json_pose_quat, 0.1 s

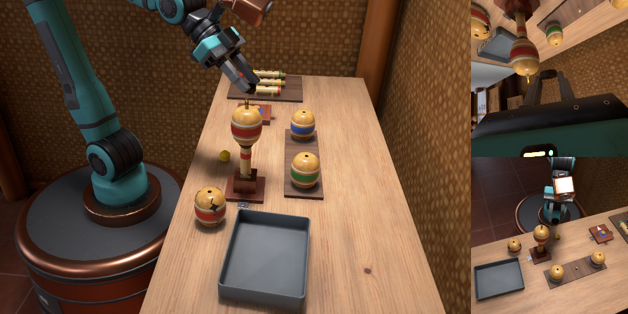R 428 -334 248, 57 -51 -65, 67 74 0, 31. Camera 280 -1140 616, 12 82 -56, 99 -15 0
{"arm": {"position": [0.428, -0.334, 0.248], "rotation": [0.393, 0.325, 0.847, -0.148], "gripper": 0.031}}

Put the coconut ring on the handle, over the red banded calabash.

{"arm": {"position": [0.416, -0.380, 0.269], "rotation": [0.387, 0.360, 0.832, -0.170], "gripper": 0.000}}
